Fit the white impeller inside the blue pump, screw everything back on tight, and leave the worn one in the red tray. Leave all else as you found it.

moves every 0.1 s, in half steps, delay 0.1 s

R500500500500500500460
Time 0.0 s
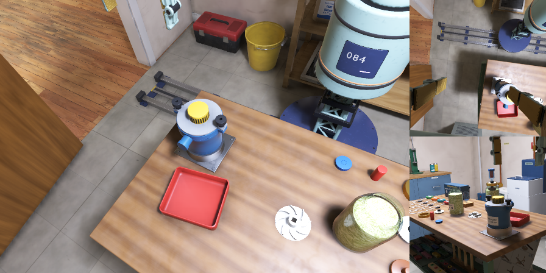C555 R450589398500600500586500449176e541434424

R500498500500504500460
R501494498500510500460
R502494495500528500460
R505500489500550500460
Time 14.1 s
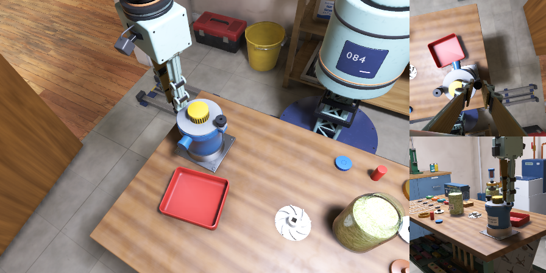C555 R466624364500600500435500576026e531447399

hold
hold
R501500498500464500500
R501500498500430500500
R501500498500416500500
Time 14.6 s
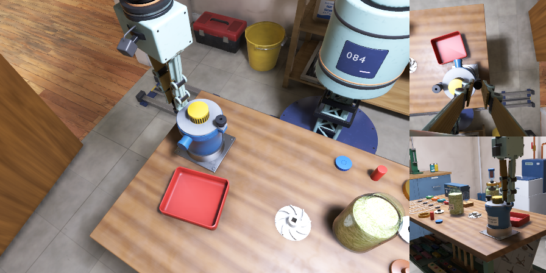C555 R466624364500600500418500557026e531447399

R501500498500416500500
R501500498500416500500
R501500498500416500500
R501500498500416500500
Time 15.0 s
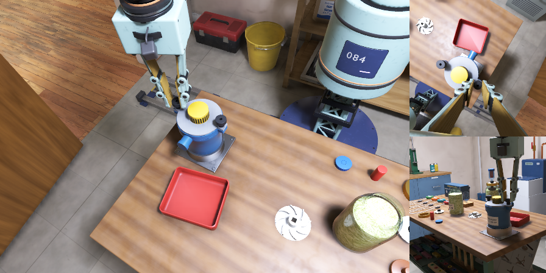C555 R466624364500600500400500500026e531447399

R501500498500416500500
R501500498500414500500
R501500498500414500500
R501500498500416500500
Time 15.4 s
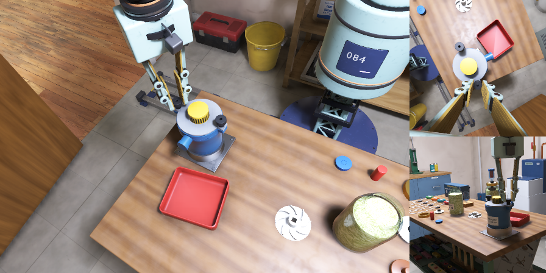C555 R466624364500600500419500442026e531447399

R501500498500416500500
R501500498500416500500
R501500498498414499500
R501500498498414499500
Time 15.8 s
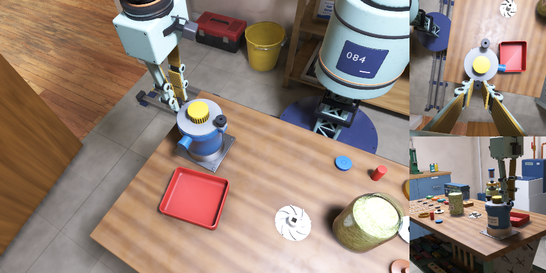C555 R466624364500600500467500405026e531447399

R501500498500416500500
R501500498499416502500
R501500498498414499500
R501500498500414500500
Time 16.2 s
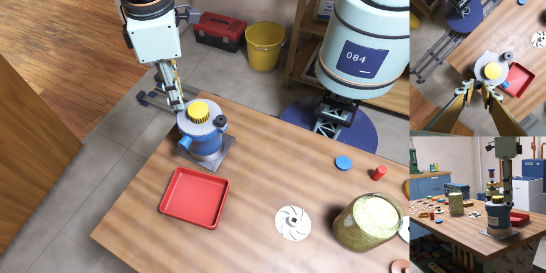C555 R466624364500600500528500404026e531447399

R501500498500416500500
R501500498500416500500
R501500498500416500500
R501500498500416500500
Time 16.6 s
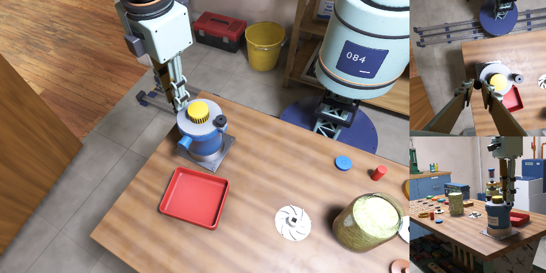C555 R466624364500600500579500438026e531447399

R501500498500416500500
R501500498500416500500
R501500498500416500500
R501500498500414500500
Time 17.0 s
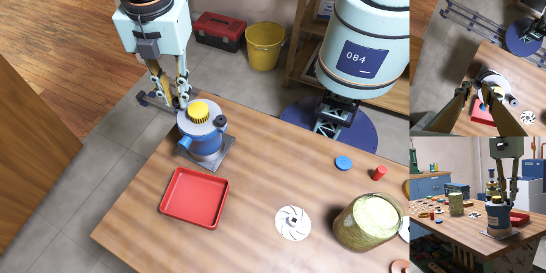C555 R466624364500600500600500495026e531447399

R501500498500414500500
R501500498500416500500
R501500498500416500500
R501500498500416500500
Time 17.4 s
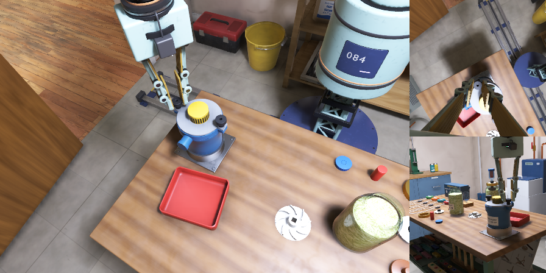C555 R466624364500600500584500554026e531447399

R501500498501416498500
R501500498501416498500
R501500498500416500500
R501500498500416500500
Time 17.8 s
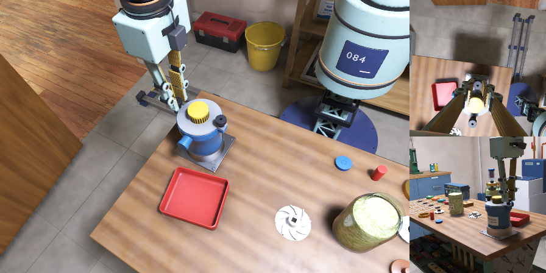C555 R466624364500600500538500593026e531447399

R501500498500416500500
R501500498500414500500
R501500498500426500510
R501500498500456500507
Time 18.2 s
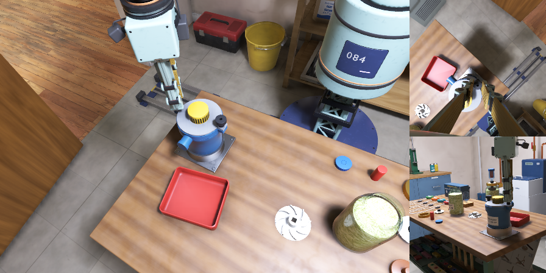C555 R466624364500600500479500598026e531447399

hold
hold
R500500500500510500500
R500500500500542500500
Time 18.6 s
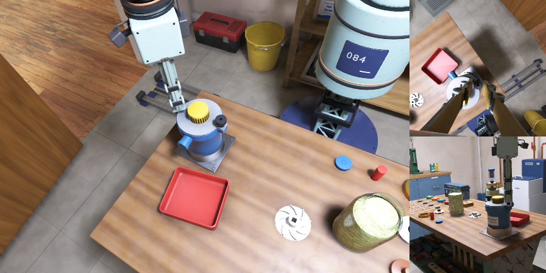C555 R466624364500600500475500597033e531447399

R500500500500570500500
R500500500500582500500
R500500500500584500500
R500500500500584500500
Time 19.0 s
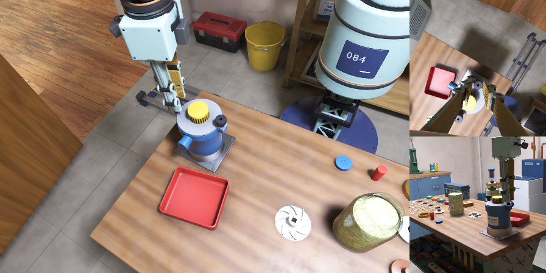C555 R466624364500600500531500595033e531447399

R500500500500582500500
R500500500500582500500
R500500500500582500500
R500500500500582500500
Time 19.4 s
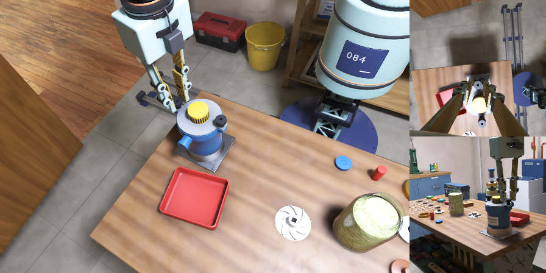C555 R466624364500600500580500560033e531447399

R500500500500582500500
R500500500500584500500
R500500500500582500500
R500500500500582500500
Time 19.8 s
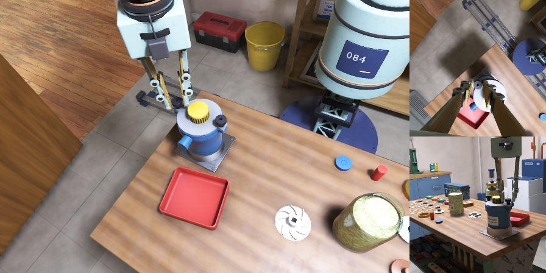C555 R466624364500600500600500502033e531447399

R500500500500582500500
R500500500500582500500
R500500500500582500500
R500500500500584500500
